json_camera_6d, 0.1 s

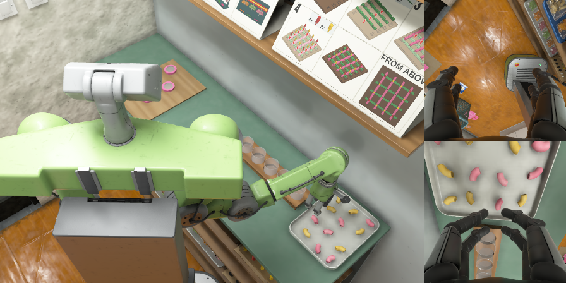R 365 218 1415, 1 63 78, -69 56 -45, 22, tips 18 -19 147, 18 19 147, -18 18 147, -18 -19 147. L -548 141 1526, 1 63 78, 100 1 -3, 126, tips 18 74 147, 18 -74 147, -18 -74 147, -18 74 147. Base. Camera 1333, -1 -63 -78
{"right": {"position": [0.365, 0.218, 1.415], "rotation": [0.720, 0.531, -0.446, -0.694, 0.565, -0.447], "gripper": 0.022, "thumb": [0.018, -0.019, 0.147], "index": [0.018, 0.019, 0.147], "middle": [-0.018, 0.018, 0.147], "ring": [-0.018, -0.019, 0.147]}, "left": {"position": [-0.548, 0.141, 1.526], "rotation": [0.025, -0.776, 0.630, 1.000, 0.011, -0.026], "gripper": 0.126, "thumb": [0.018, 0.074, 0.147], "index": [0.018, -0.074, 0.147], "middle": [-0.018, -0.074, 0.147], "ring": [-0.018, 0.074, 0.147]}, "base": [0.000, 0.000, 0.000]}

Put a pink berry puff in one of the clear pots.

{"right": {"position": [0.367, 0.219, 1.415], "rotation": [0.720, 0.533, -0.445, -0.694, 0.566, -0.446], "gripper": 0.022, "thumb": [0.018, -0.019, 0.147], "index": [0.018, 0.019, 0.147], "middle": [-0.018, 0.019, 0.147], "ring": [-0.018, -0.019, 0.147]}, "left": {"position": [-0.547, 0.142, 1.523], "rotation": [0.024, -0.776, 0.630, 1.000, 0.011, -0.025], "gripper": 0.126, "thumb": [0.018, 0.074, 0.147], "index": [0.018, -0.074, 0.147], "middle": [-0.018, -0.074, 0.147], "ring": [-0.018, 0.074, 0.147]}, "base": [0.000, 0.000, 0.000]}
